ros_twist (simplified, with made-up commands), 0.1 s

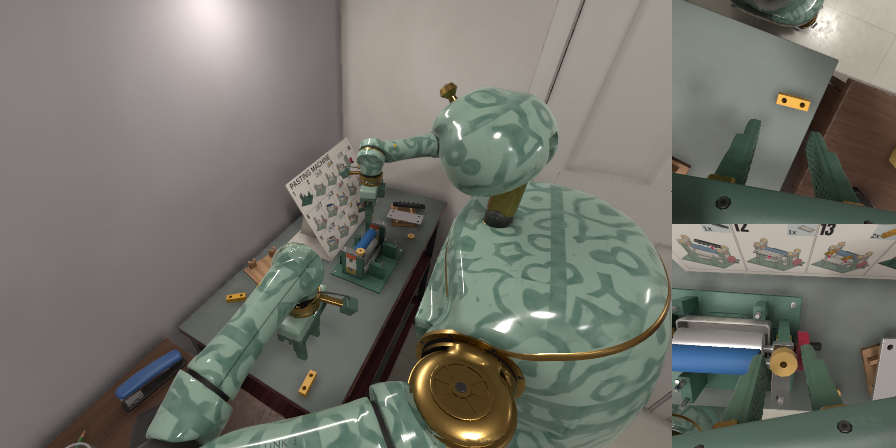R 435 -333 925, 0 0 -100, 27 -96 0, 32. L 356 152 951, 0 0 -100, -8 100 0, 44. Base. Camera 125 425 1514, 40 -69 -61, -88 -48 -3

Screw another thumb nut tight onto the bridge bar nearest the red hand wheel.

right_twist: {linear: {x: -0.002, y: -0.009, z: 0.005}, angular: {x: 0.01, y: -0.01, z: 2.31}}
right_gripper: {position: 0.032}
left_twist: {linear: {x: 0.000, y: 0.000, z: 0.000}, angular: {x: 0.00, y: 0.00, z: 0.00}}
left_gripper: {position: 0.044}
cmd_vel: {linear: {x: 0.000, y: 0.000}, angular: {z: 0.00}}
